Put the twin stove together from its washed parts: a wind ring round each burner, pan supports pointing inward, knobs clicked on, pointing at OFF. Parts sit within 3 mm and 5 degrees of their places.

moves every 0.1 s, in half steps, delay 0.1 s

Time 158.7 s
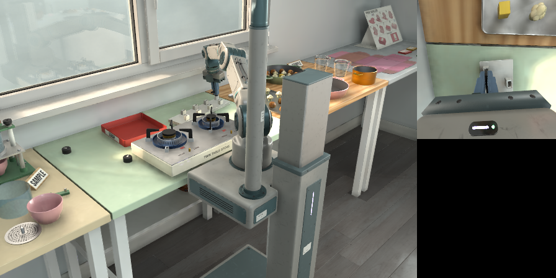C526 R505687762511598513576500435005e521618670

R498434496500502500500
R497432488500506500500
R489446459500518500500
R479466429500530500500
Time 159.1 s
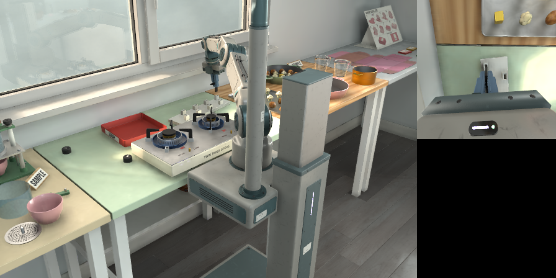C526 R504673759512598513572500431005e521609667

R475478411500538500500
R475484408498540499500
R475486408498538499500
R473484409500538500500
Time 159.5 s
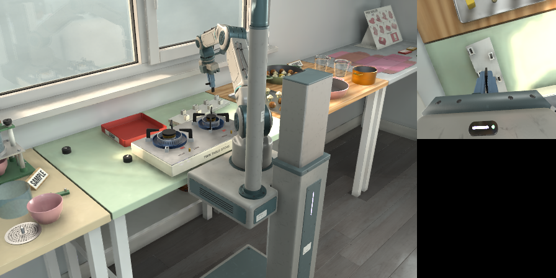C526 R499670740515598509551500414005e520589655

R473484409499540502500
R475484411497540500500
R473484409498540499500
R472484408500538500500
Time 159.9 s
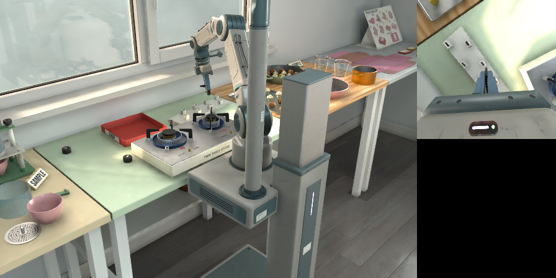C526 R493666721517599504524500403005e517578644

R472484408500538500500
R473486409497540500500
R472486411497540500500
R472486411500540500500
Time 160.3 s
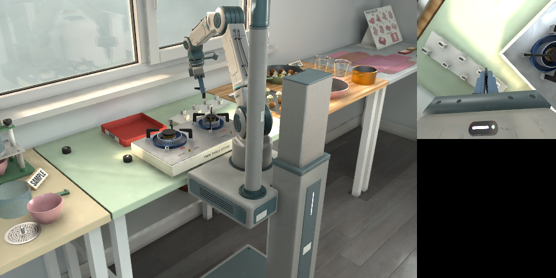C526 R488664705517599500500500400005e515571635

R473484409500538500500
R473484409500538500500
R472484411500540500500
R472486411500540500500
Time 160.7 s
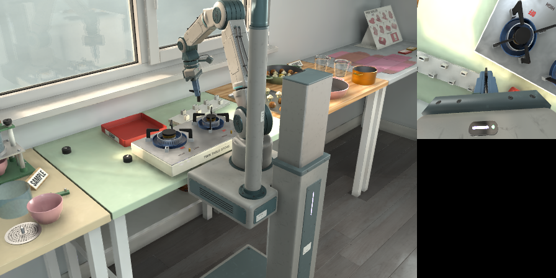C526 R482661684516599496468501405005e514562621

R472486411498540499500
R472486411497538500500
R471488410499538502500
R471492410500540500500
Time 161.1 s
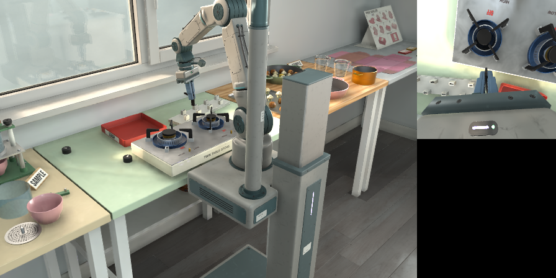C526 R477658667514599491446500416005e515559613

R472496411500540500500
R472498411500538500500
R472500411500538500500
R472500411500540500500
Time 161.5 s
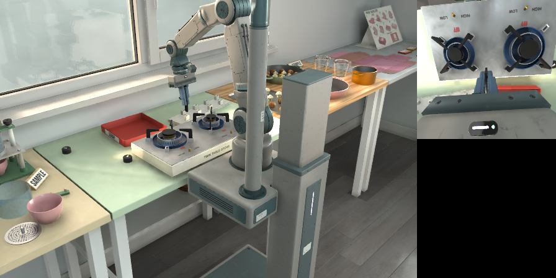C526 R471658649511599488425500434005e517555603

R471502413500540500500
R471502410499540502500
R471504410500540500500
R471508413500538500500
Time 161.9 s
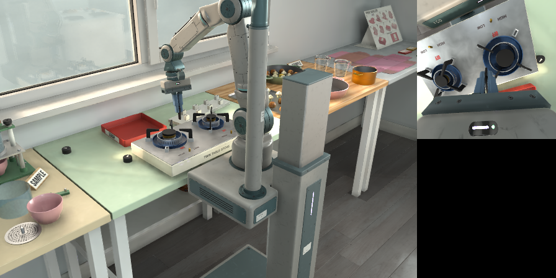C526 R465658630506599486409500458005e519553595

R471516413500538500500
R471524413500540500500
R473536414502540501500
R475542418500536503500
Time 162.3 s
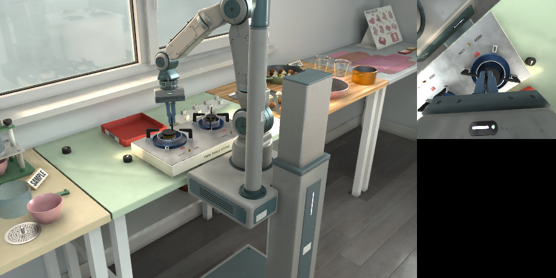C526 R458662612503599485401500485005e520552589

R480538434499530502500
R485528453500522500500
R493514477
hold
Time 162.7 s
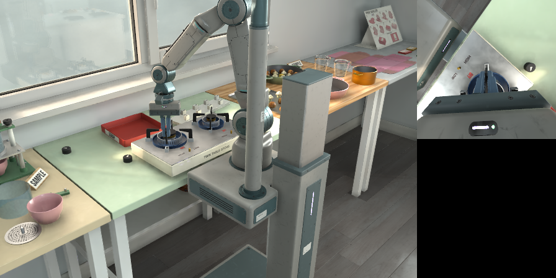C526 R454670599499599485400500504005e517553589

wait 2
R500500500
hold
R500506500
R500516500499500502500
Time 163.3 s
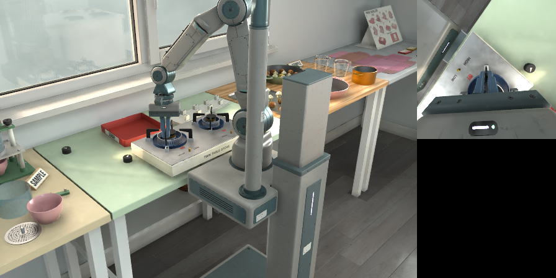C526 R454670599499599485400500504005e517553589

R500524500
R502522501
R502518501
R500520500
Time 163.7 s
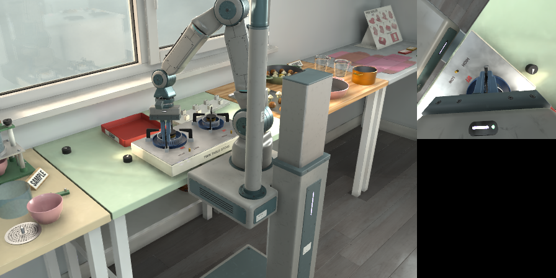C526 R455674599498599484400499504005e515553590

R500518500
hold
hold
R500502500498500499513
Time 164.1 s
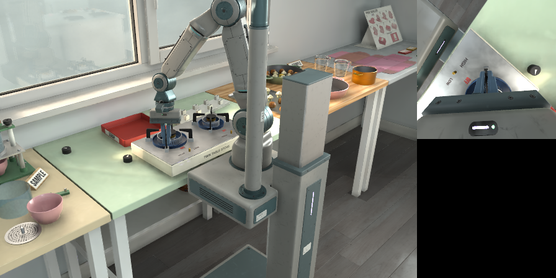C526 R455677599498599484400499504005e513554592

hold
hold
hold
hold
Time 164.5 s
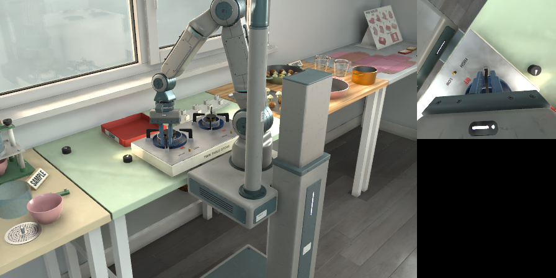C526 R455677599499599484400499504018e512554592

hold
R500480500
R499460502500502500500
R488446503500506500500
R474450505497512500500
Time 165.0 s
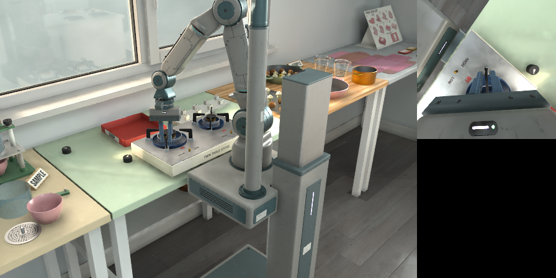C526 R454672599499599484400499505018e516553589

R448468508494522501500
R428490513492530501530
R414516517492536501500e441522548
R411534518492538501500
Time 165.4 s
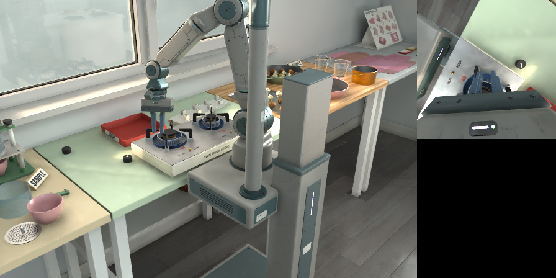C526 R443666601495598480402500522046e510555594

R414548517492538504500
R413560515492536504500
R419570514492534504500
R426572514494532505500
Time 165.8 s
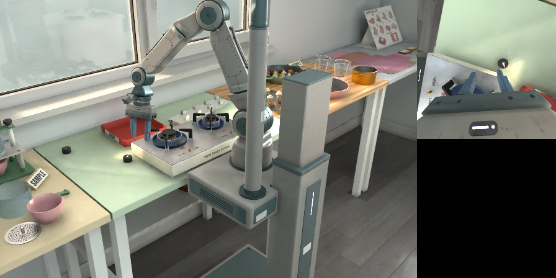C526 R427675604489597477410500544048e498561602

R444562510495524506500
R464546508498516503500
R485524503499508502500
R494508501
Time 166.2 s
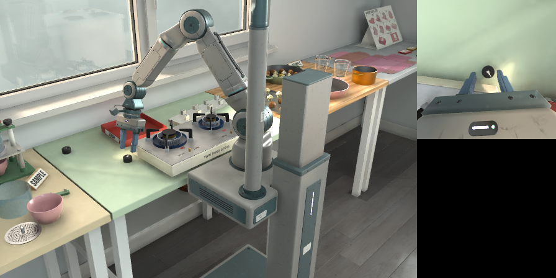C526 R415688606483595475419501559048e486569609

hold
hold
R503514500
R504528501
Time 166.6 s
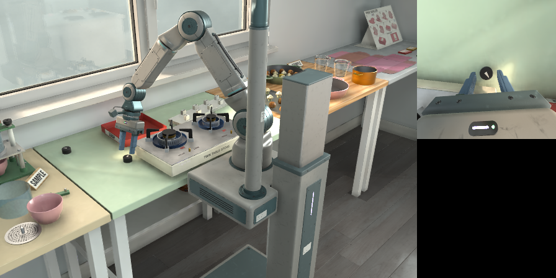C526 R414689607482595475420500560048e485570609

R504536501
R502532501
R500522500
R500514500
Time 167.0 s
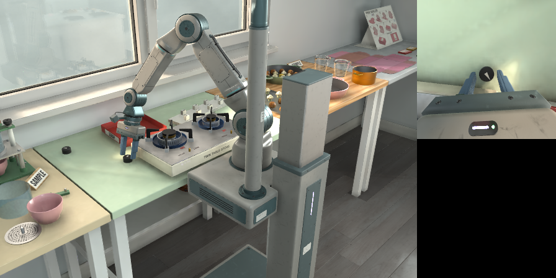C526 R415695607482595475420500560048e482573611

hold
hold
R500500500500500500475
hold
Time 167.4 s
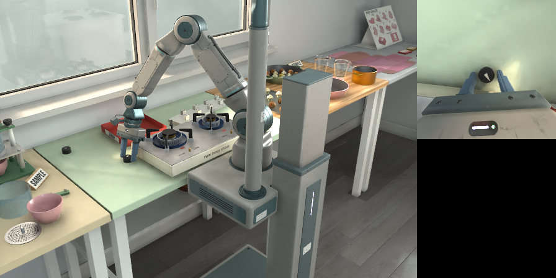C526 R415697607482595475420500560047e481574612

hold
hold
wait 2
R500480500
R503458500
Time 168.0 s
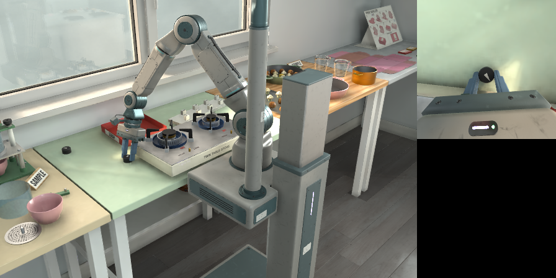C526 R414696607482595475420500560034e481573611

R513434502502496501500
R527420508500494500500
R545412514500488500500
R562414517500484500500
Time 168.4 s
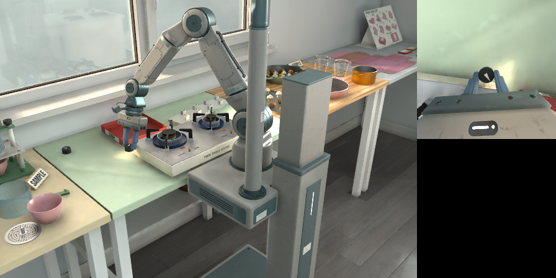C526 R420680608482595475417500556034e492565606

R575420520500482500500
R583430523498480499500
R593446526498476499500
R602462527498474499500
